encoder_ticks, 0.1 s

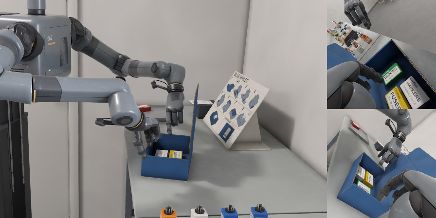R joints 21 76 -29 110 117 -48 -67, 528 -235 148, 21 23 -95, 17 95 26, 32, tips 16 13 123, 26 79 125, 6 44 75, -13 40 67. L joints 37 45 -41 105 74 -65 -37, 561 79 120, 12 2 -99, -12 99 0, 64, tips 17 8 123, 29 -101 125, 6 -44 74, -13 -40 66. Torso joints 748. Base. Camera 758 -1373 600, -16 95 -27, 98 18 5
2285,2912,1723,3294,3381,1497,1280,32,16,13,123,26,79,125,6,44,75,-13,40,67,2470,2562,1577,3241,2888,1311,1631,64,17,8,123,29,-101,125,6,-44,74,-13,-40,66,748,0,0,2048

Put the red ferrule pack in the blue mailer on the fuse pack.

2284,2912,1723,3294,3381,1497,1280,32,16,13,123,26,79,125,6,44,74,-13,40,67,2438,2632,1642,3231,2989,1276,1560,64,17,8,123,29,-100,125,6,-44,74,-13,-40,66,748,0,0,2048
